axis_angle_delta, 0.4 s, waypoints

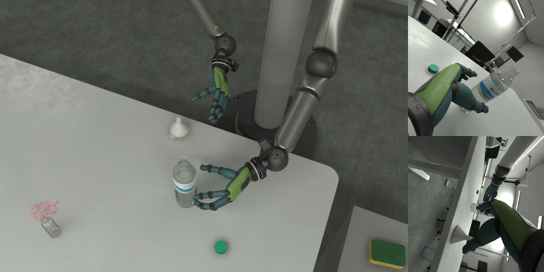R 540 189 816, 87 1 -50, 2 100 6, 96, tips 15 -12 123, 21 106 124, 4 106 125, -13 107 122, -28 104 102. L 721 427 864, 69 -71 -15, -71 -70 -1, 87, tips 15 3 125, 21 -95 127, 4 -103 125, -12 -99 122, -28 -97 106. Camera 1042 894 1930, -33 -46 -83, -81 59 -1

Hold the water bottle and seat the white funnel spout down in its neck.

right position: 2.6 -2.1 -0.4; rotation: -0.01 -0.03 1.00 1.8; thumb: 0.0 0.1 0.0; index: 0.0 0.0 0.0; ring: 0.0 -0.1 0.0
left position: 3.0 -3.0 -0.3; rotation: 0.08 0.41 0.91 0.3; gripper: 8.1; thumb: 0.0 -0.1 0.0; index: 0.0 -0.5 -0.2; middle: 0.0 0.8 0.0; ring: 0.0 0.4 0.0; little: 0.0 0.2 0.0
